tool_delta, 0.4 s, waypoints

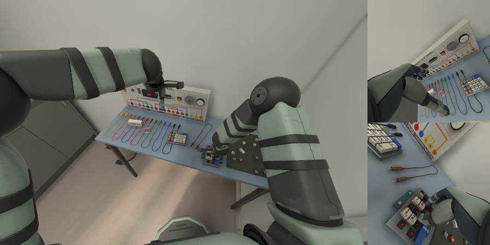R 165 632 354, -3 100 -8, 28 9 96, 15, tips 13 20 105, 13 59 106, 5 37 61, -8 34 55. L -93 324 429, 0 100 0, 13 0 -99, 81, tips 13 10 103, 18 -89 104, 3 -89 105, -11 -90 102. Base. Camera 685, 0 73 68, 100 0 0

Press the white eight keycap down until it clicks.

R499494500506499500499t500500500i500500500m500500501r500500500 L500500500
